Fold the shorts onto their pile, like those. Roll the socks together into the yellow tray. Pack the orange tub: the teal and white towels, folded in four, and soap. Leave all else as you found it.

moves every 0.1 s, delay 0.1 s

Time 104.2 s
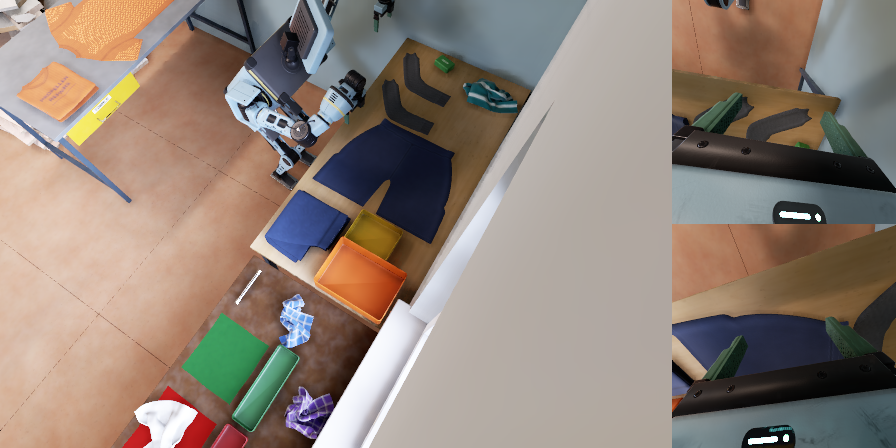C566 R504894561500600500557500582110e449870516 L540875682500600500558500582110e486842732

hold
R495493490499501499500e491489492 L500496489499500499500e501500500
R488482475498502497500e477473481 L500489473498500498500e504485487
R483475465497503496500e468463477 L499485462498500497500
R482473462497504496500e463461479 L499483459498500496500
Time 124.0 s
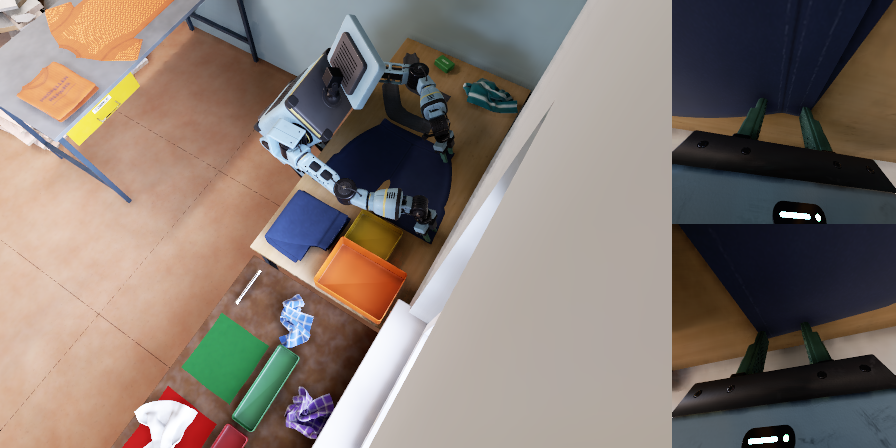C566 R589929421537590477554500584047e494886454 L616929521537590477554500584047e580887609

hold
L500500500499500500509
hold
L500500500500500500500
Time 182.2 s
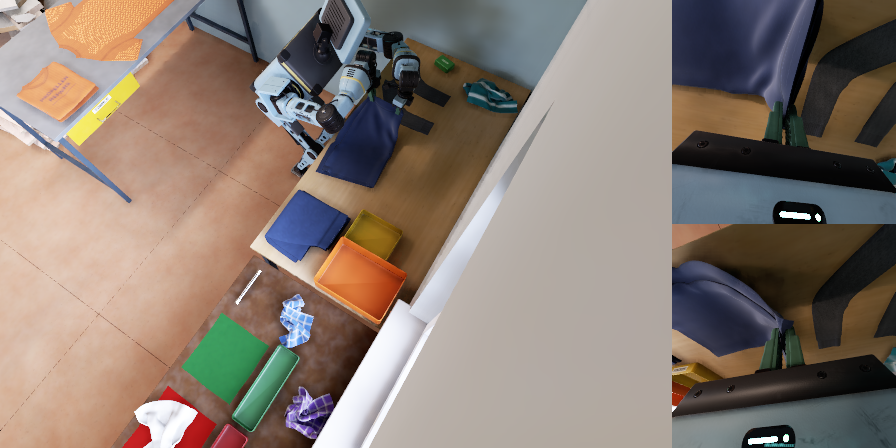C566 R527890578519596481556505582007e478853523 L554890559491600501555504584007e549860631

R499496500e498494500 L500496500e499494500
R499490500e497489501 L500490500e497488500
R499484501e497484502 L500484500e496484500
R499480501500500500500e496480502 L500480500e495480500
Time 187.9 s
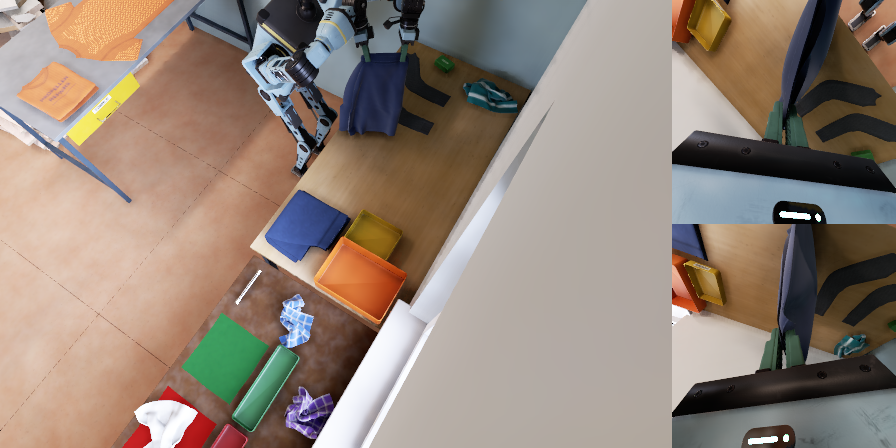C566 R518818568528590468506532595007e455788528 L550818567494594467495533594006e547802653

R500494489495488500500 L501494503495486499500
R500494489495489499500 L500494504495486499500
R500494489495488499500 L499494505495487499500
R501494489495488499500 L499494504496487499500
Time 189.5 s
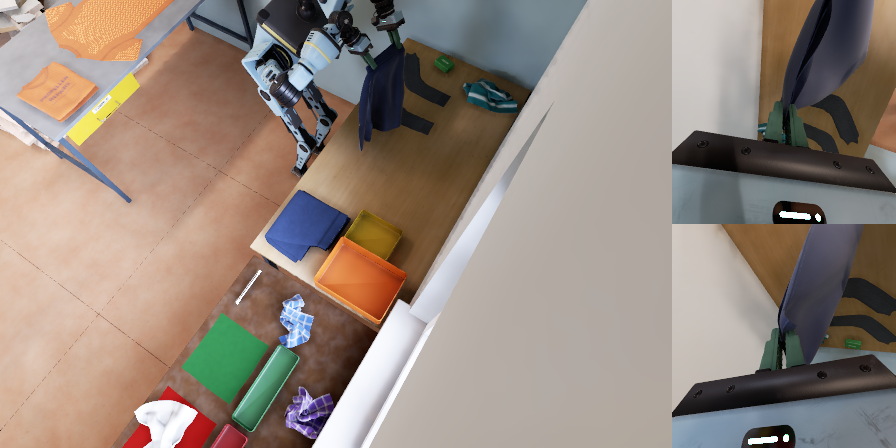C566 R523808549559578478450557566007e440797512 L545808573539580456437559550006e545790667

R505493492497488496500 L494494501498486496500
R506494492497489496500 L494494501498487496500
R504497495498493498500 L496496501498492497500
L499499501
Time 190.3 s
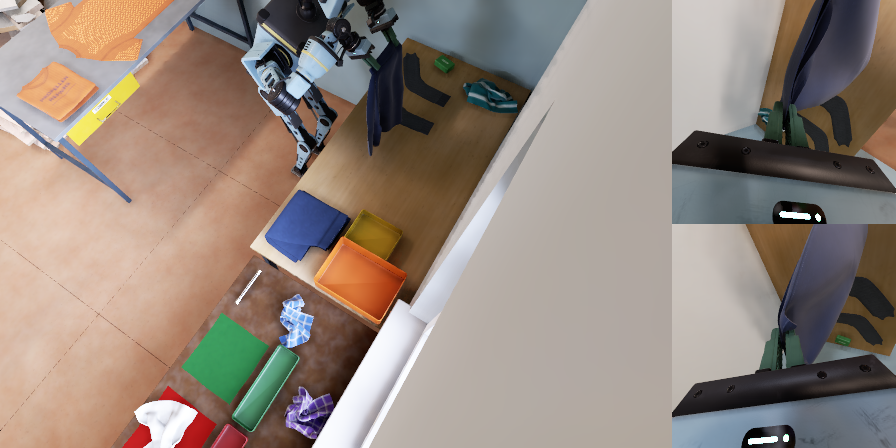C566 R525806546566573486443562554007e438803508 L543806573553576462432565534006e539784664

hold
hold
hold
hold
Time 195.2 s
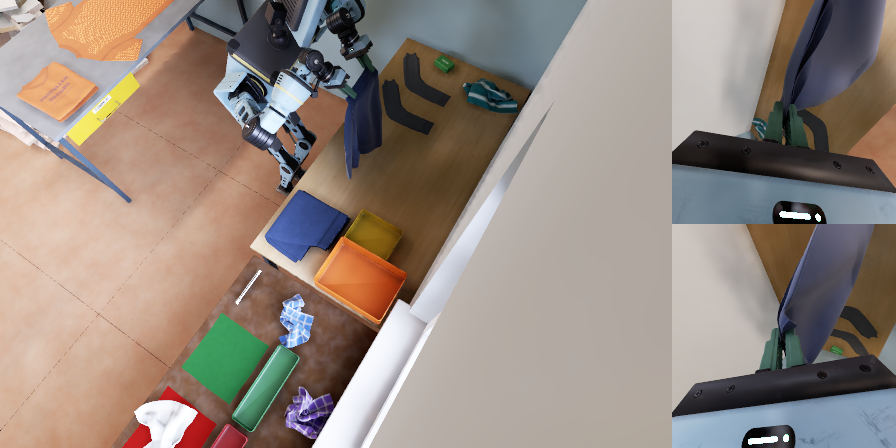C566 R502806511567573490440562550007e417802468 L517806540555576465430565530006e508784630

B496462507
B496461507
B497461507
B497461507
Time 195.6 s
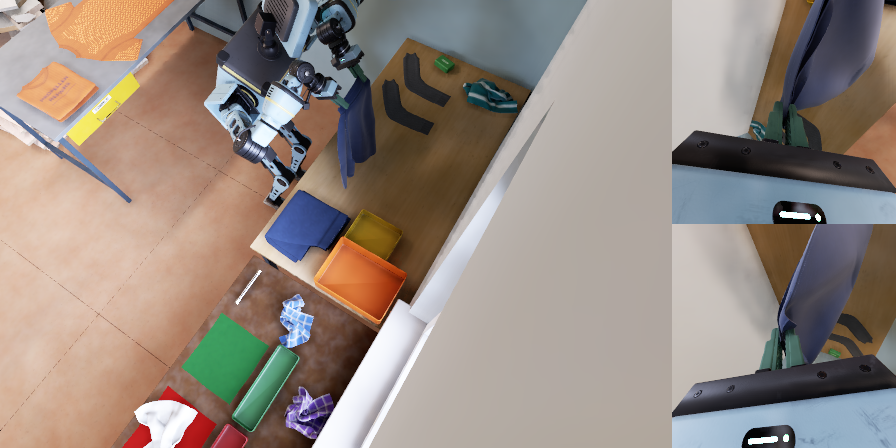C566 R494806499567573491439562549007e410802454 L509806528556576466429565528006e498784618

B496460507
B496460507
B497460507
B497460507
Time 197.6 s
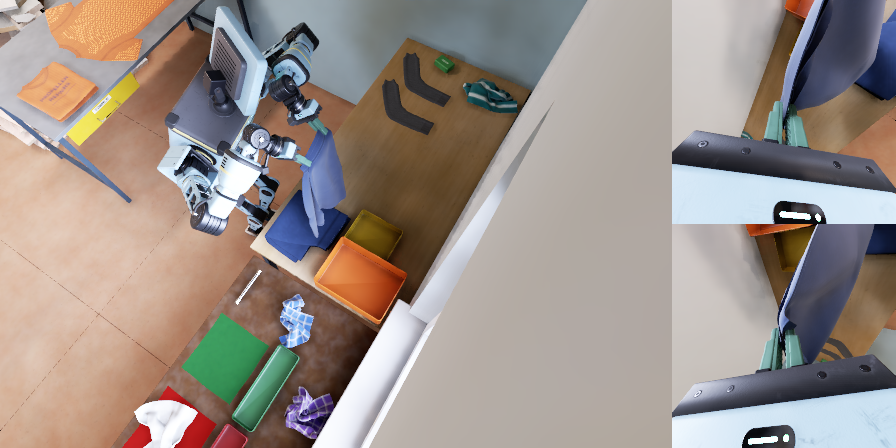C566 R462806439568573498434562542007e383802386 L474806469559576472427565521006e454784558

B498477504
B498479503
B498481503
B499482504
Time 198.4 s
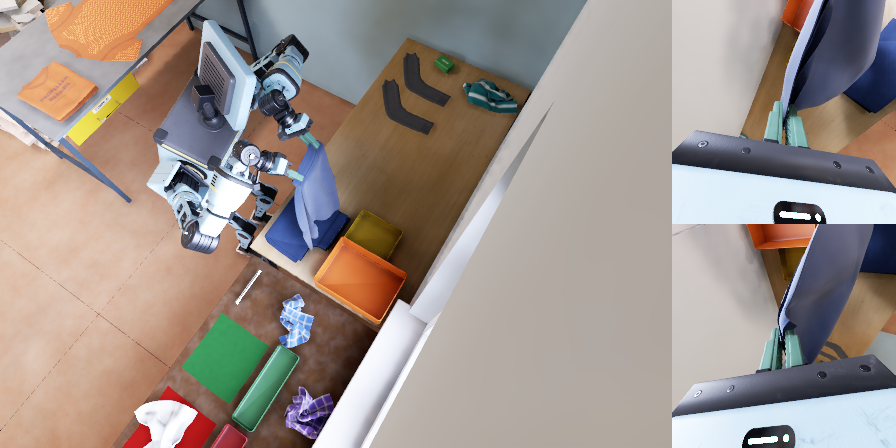C566 R456806425568573500433562541007e378802370 L467806456560576474426565519006e445784545

B499492502
B499495501
B499497501
hold
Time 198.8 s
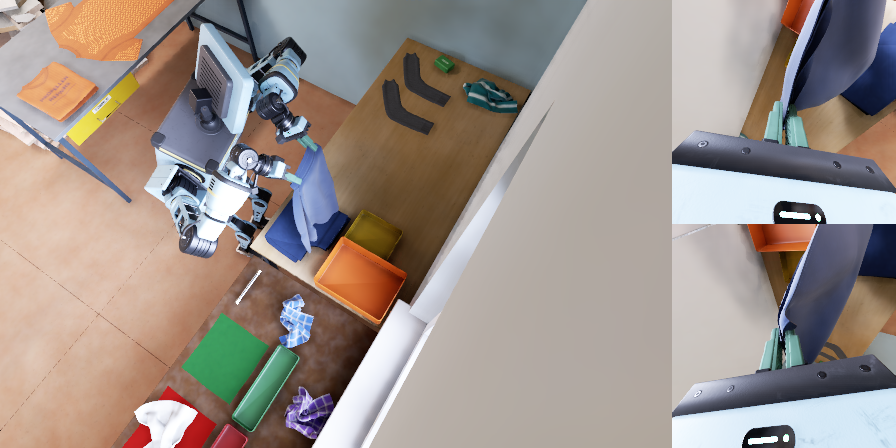C566 R455806422568573500433562540007e377802367 L466806453560576474426565519006e443784542

hold
hold
hold
hold
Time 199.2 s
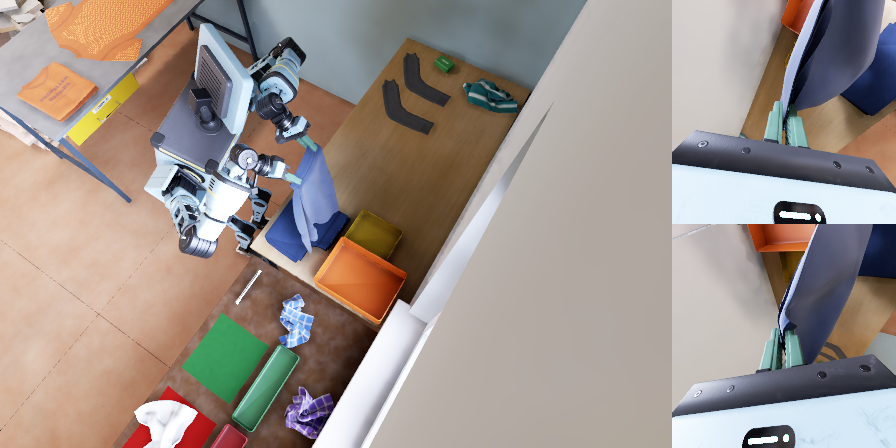C566 R455806423568573500433562540007e377802367 L466806453560576474426565519006e443784542

hold
R500500500
L500500500
hold
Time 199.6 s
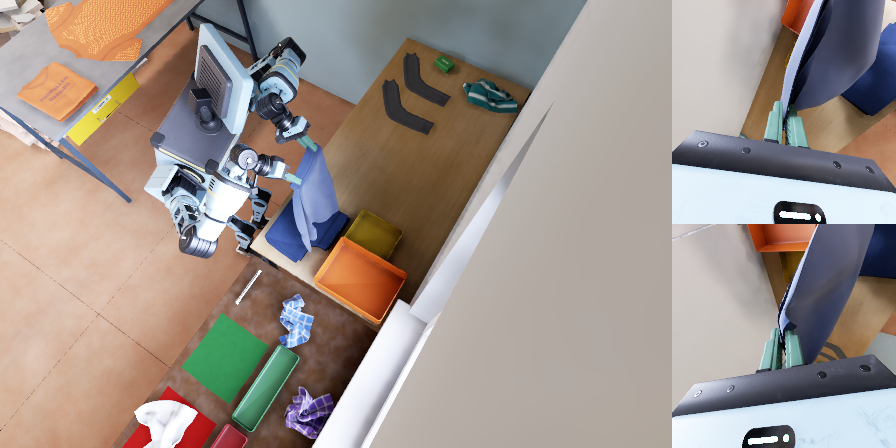C566 R455806423568573500433562540007e377802367 L466806453560576474426565519006e443784542

hold
hold
hold
hold
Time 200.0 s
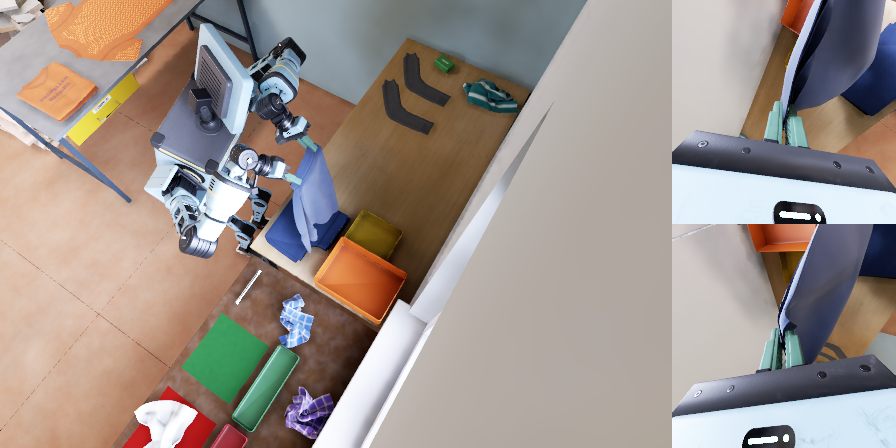C566 R455806423568573500433562540007e377802367 L466806453560576474426565519006e443784542

hold
hold
hold
hold
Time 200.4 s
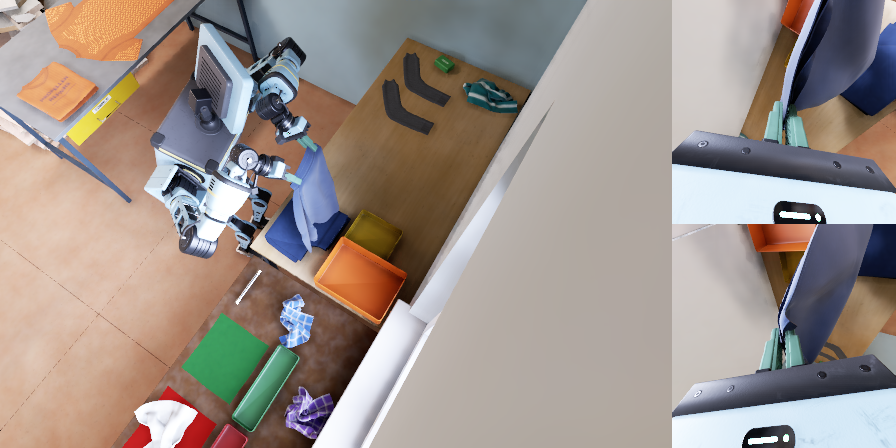C566 R455806423568573500433562540007e377802367 L466806453560576474426565519006e443784542

hold
hold
hold
R504500498502502504500 L508500498502503505500
R509501496503504509500 L516501495503507510500
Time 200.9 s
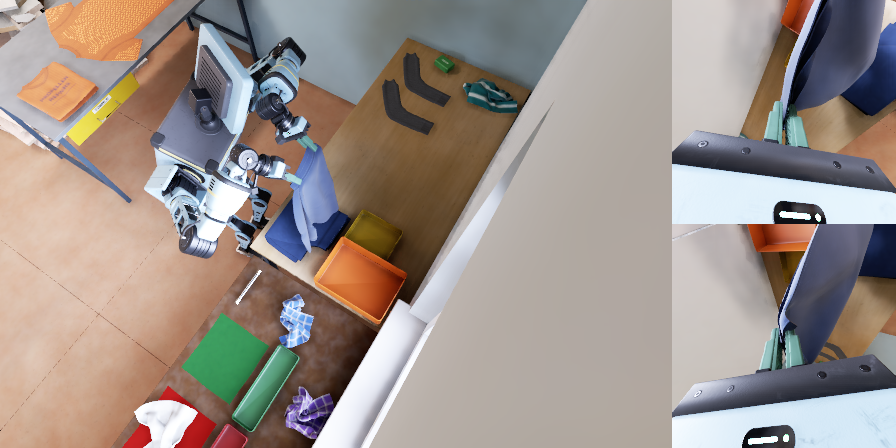C566 R455806422567574500432561541007e377802367 L466806453559576474426564520006e443784542

R513502496503504511500 L520502493504508511500
R512502496504504510500 L521502493504508511500
R510501495504504510500 L519501493504508510500
R510501495504504510500 L518501493505508510500
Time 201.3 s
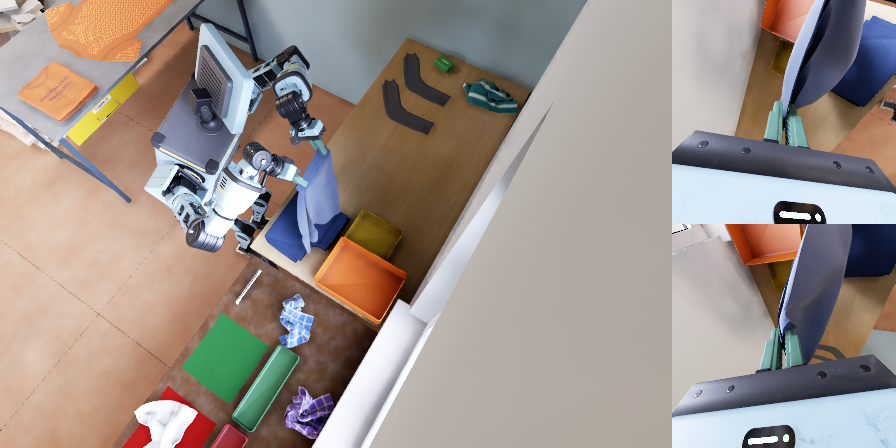C566 R460807421555584501427547549007e383801372 L475807450542587473419549533006e446789536

R511501496505504509500 L518501493505508510500
R511502496505504508500 L518502494505507509500
R507503498503502506500 L511504497503504506500
R501505499501500503500 L502505500502501503500
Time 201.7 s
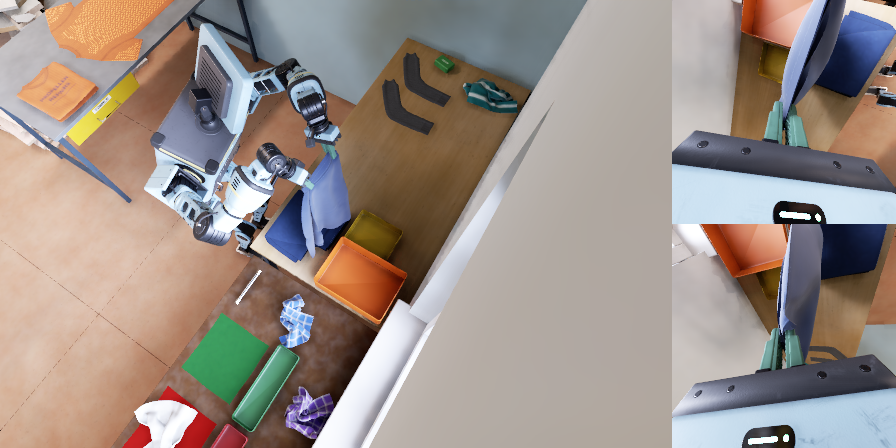C566 R465808419543590505424533556007e388800377 L482808446525594476418534545006e445792525

R498505501501500502500 L499505502
R498505500501500502500 L499505501501500501500
R499506500 L500506501501500502500
R498507500500499502500 L499507501501500502500
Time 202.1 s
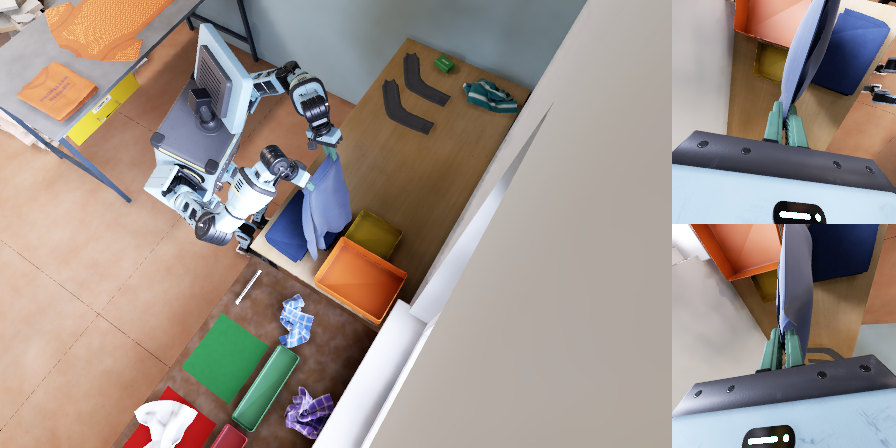C566 R465810419540591507423530556007e389801377 L482810447522595477417531546006e445794523

R492510504501499502500 L493510505501501501500
R486513508501500502500e494504492 L487513509502502501500e507502519
R484514510501500502500e494504492 L484514511502502502500
R483514510501499502500e493505491 L483514511501502503500
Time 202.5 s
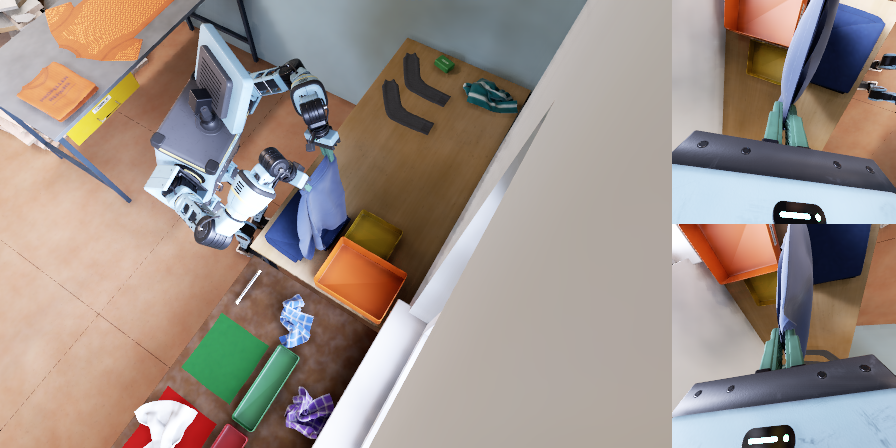C566 R461815422538592508422527556007e388803375 L478815449520596479417528549006e448795527

R483515510501499502500 L483516510501503503500
R483515510501499502500 L484515510501503502500
R483517510501499502500 L483517511502502502500
R482519510501500503500 L482519511502502502500
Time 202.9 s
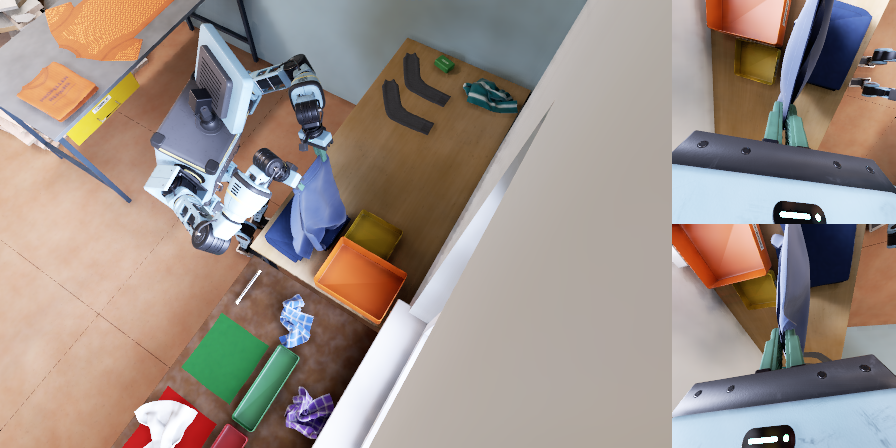C566 R454822426536593510420524555007e386806372 L471822454517596480418525552006e451798535

R482520511501500503500 L482520511501502502500
R482520511501499502500 L482520511501502502500
R482520511501499502500 L482520511502503503500
R482520510501499502500 L482520511502503503500e504506513
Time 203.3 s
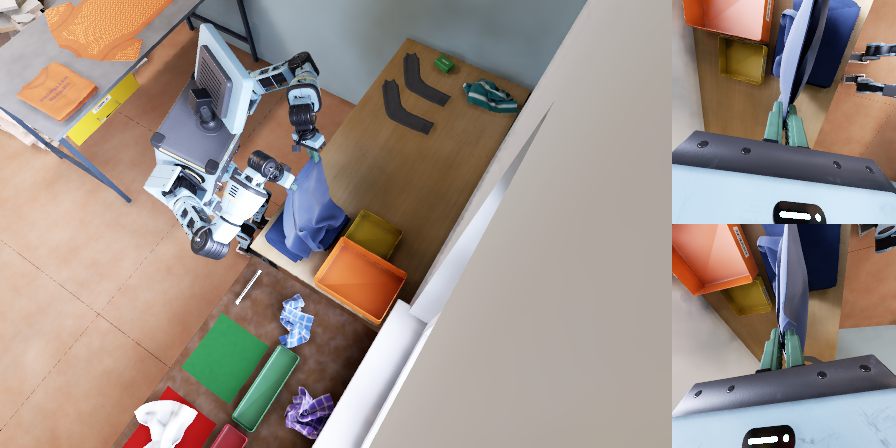C566 R446831431533594512419521555007e385810368 L464831459514597481419522555006e454801542

R483520510501499503500 L482520511501503502500
R483520511501499503500 L483520511502502502500
R482520511501499502500 L483520511502502502500
R482520510501500502500 L483520510501502502500
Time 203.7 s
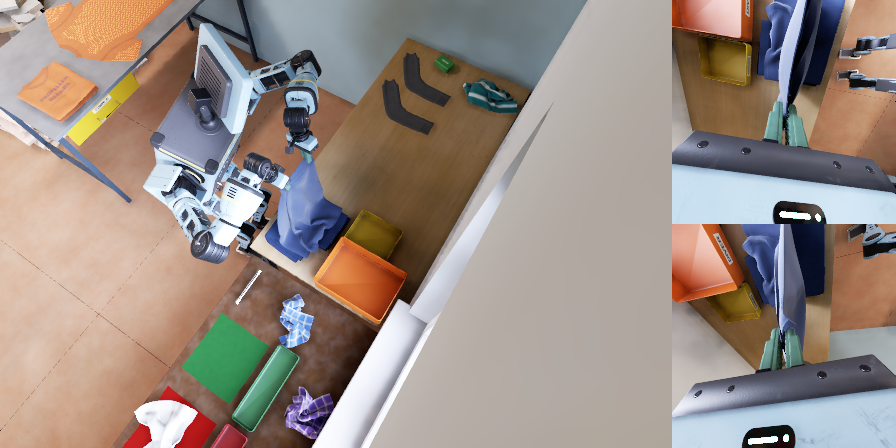C566 R438840436530595514418518554007e384813366 L456840464510598483421518558006e456804547

R483519510501500502500e498504497 L482520510501503502500
R483519511501499502500e499504498 L483519511502503502500
R482519511501499502500e500506498 L483519511502502502500
R482521511501499503500e500506497 L483520511502502502500
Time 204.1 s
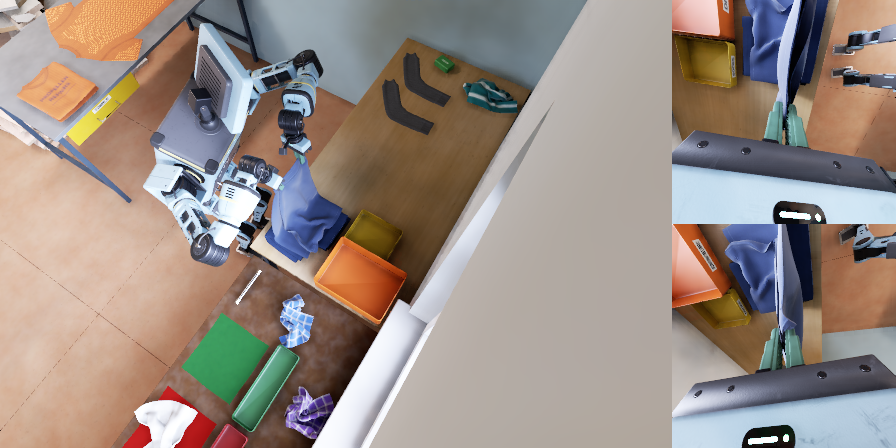C566 R431849441527595515417515554007e383816365 L448849468507599484423515562006e458808551

R483520510501499503500 L482520510502503502500
R483519510501499502500 L482519510501503502500
R483521510501499502500 L483521511502502502500
R484518510501500502500 L484518510502502502500
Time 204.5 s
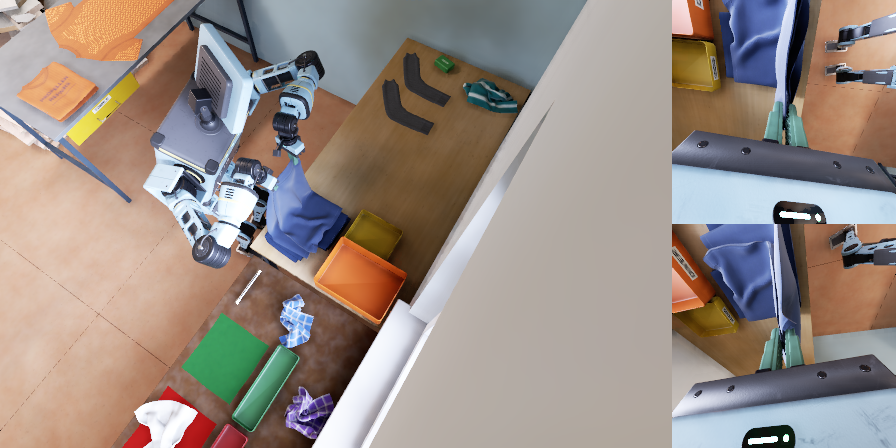C566 R423858445524595517416512553007e383819364 L441858473504599486425512565006e459812554

R489511506501500502500 L490511506
L497504502500501501500
R500500500
hold
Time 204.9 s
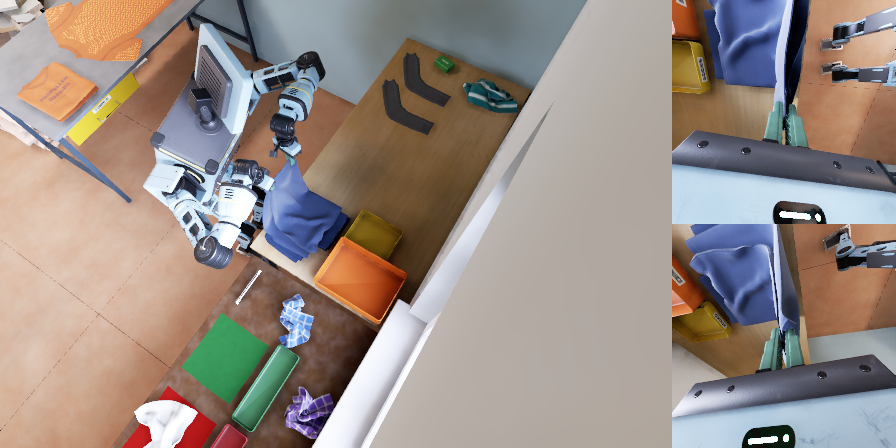C566 R419862448523596518416510553007e384821364 L437862475502599487426510566006e460815555

hold
hold
hold
hold
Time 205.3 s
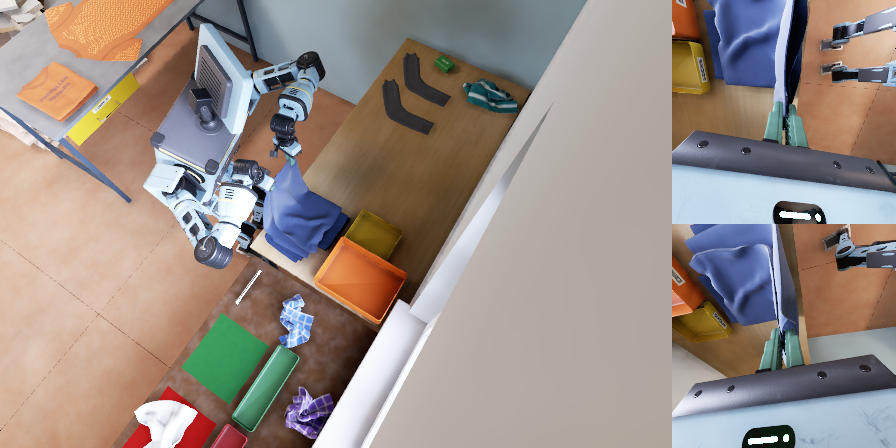C566 R420862448522596518416509553007e384821364 L437862475502599487426510566006e460815555

hold
hold
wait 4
R502501499 L502501499501500500500e499496499
R511506494501499501500 L511506494502500501500
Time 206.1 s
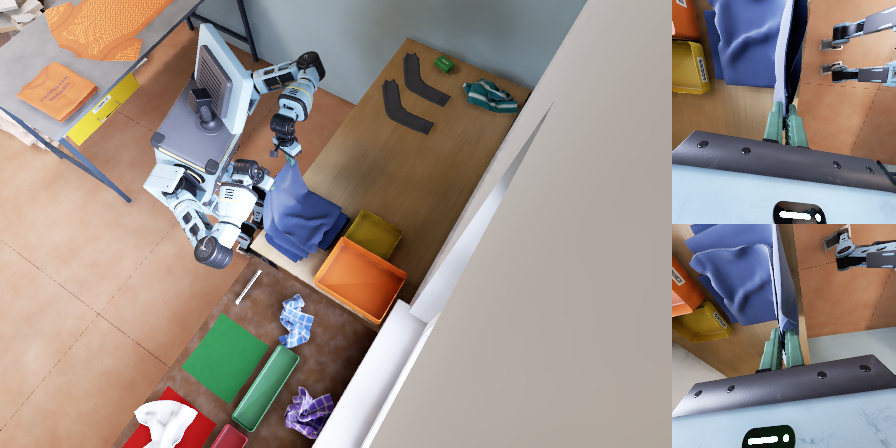C566 R420862448523596518416510553007e384821364 L437862475502599487426510566006e460815555

R521511487502498503500 L520511488503499503500
R526515483502498504500 L526515484503498504500
R527515482502499504500 L528515483503498503500
R526514483502499503500 L526515484503499503500
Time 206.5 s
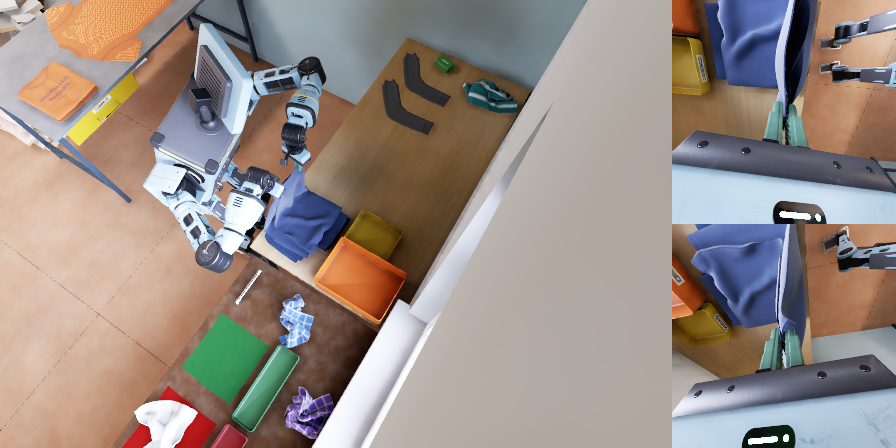C566 R429867442518596522414504551006e384826363 L446867469498600491424504565006e461817551

R525514483502499503500 L525515484503499503500
R523516484502499503500e501508500 L523516486502498503500
R521519486501499503500e502508500 L521519488502498502500
R519519488501499502500 L520520489502498502500
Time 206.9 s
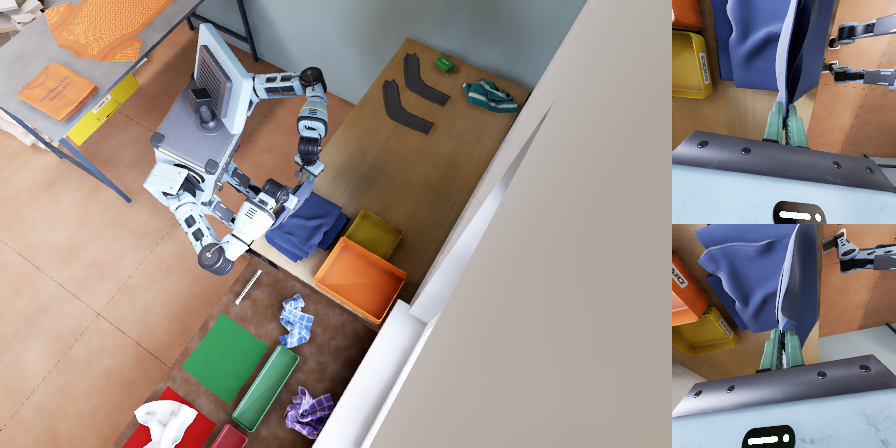C566 R440874435512596525413498550006e384832362 L457874462493600495422498563006e462822543

R518519489501500502500 L519519489502498502500
R519519488501500502500 L519519489502498502500e499509483
R519519488501499502500 L519520489502498502500e498509483
R519519488502499503500 L519519489502498502500e498512481
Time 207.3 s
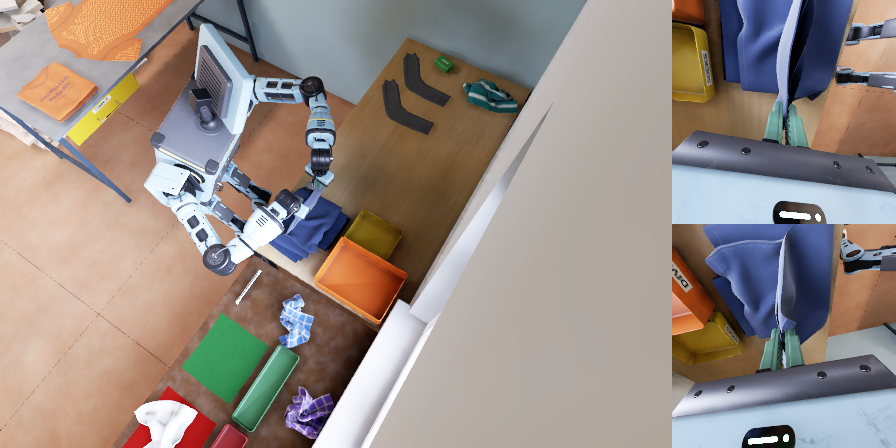C566 R448883430509596527413494549006e386837363 L465883457489599498421493560006e462828536

R518520488502499503500 L519520489502498502500e497512482
R516521490501499502500 L517521491501498502500
R514520491500500501500 L514521492501498501500
R513521492500500501500 L513522493501498501500
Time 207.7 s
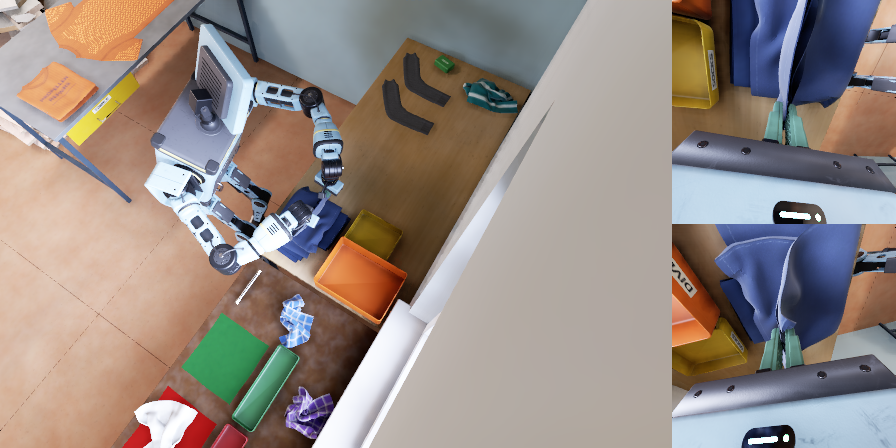C566 R456892425504595530413489548006e389842365 L473892452486599500419488558006e461833528

R512522492501499502500 L513522493501498501500
R512522492 L513522493501498501500
R513522492501500501500 L513522494501498501500
R513521492501500502500 L513521494501498501500
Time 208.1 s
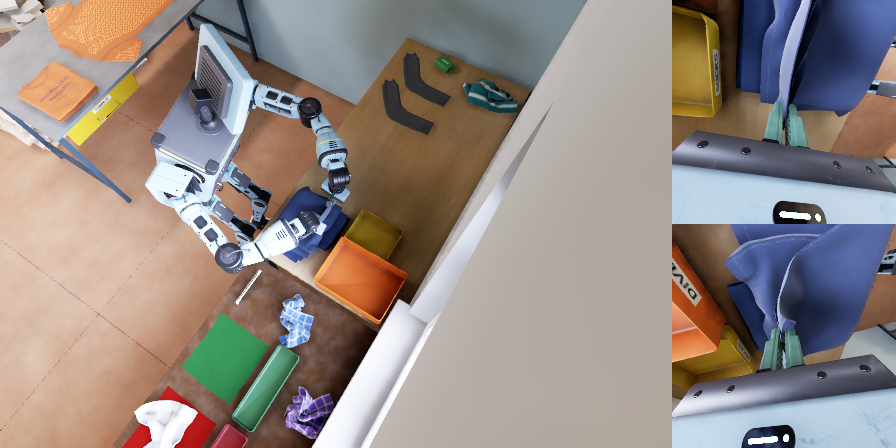C566 R461902421502595531413487547006e391847368 L478902449483599501418485555006e459840520

R512522492e508507509 L513521493502498501500
R512522492500499502500 L513522493502498502500
R511520492 L512520493
R507513495500500501500 L508513496501499500500
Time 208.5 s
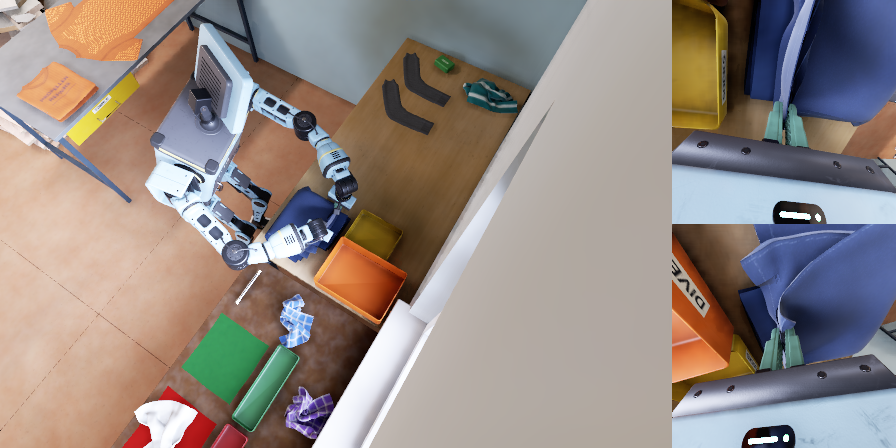C566 R467911418498595532413483545006e395851372 L484911446480598503417482552006e453846509

hold
hold
L500500501
R500500499 L500500501500500500500
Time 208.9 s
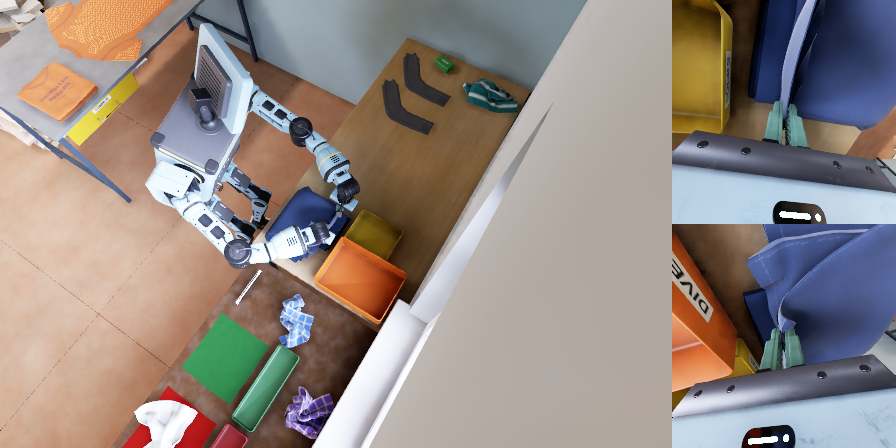C566 R468913418498595533413483546006e396853373 L485913445480598503416482552006e449849503

hold
hold
hold
R500503498499501498500 L503503500499499498500
R501507496498501496500 L505506499497499496500
